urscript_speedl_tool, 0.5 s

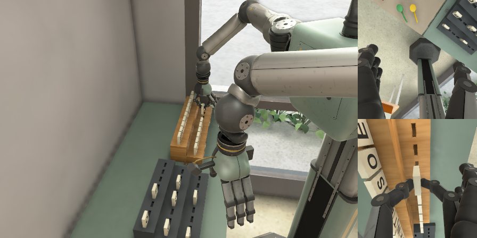R 111 867 1342, 2 100 1, 98 -2 -19, 6, tips 0 -13 144, 23 77 145, 0 11 146, -23 78 145. L 99 546 457, 0 100 0, -31 0 95, 126, tips 0 76 145, 23 -74 147, 0 -74 147, -23 -74 147. Base. Camera 1796, -1 58 82, 100 2 0

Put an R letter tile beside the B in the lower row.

speedl(in_tool([-0.002, 0.000, 0.067, 0.00, 0.00, 0.00]), a=5) # right
rq_move(255) # right
set_thumb([0.000, 0.000, 0.000]) # right
set_index([0.000, 0.000, 0.000]) # right
set_middle([0.000, 0.000, 0.000]) # right
set_ring([0.000, 0.000, 0.000]) # right
speedl(in_tool([0.001, 0.000, 0.000, 0.00, 0.00, 0.00]), a=5) # left
rq_move(0) # left
set_thumb([0.000, 0.000, 0.000]) # left
set_index([0.000, 0.000, 0.000]) # left
set_middle([0.000, 0.000, 0.000]) # left
set_ring([0.000, 0.000, 0.000]) # left
set_base([0.000, 0.000, 0.000])
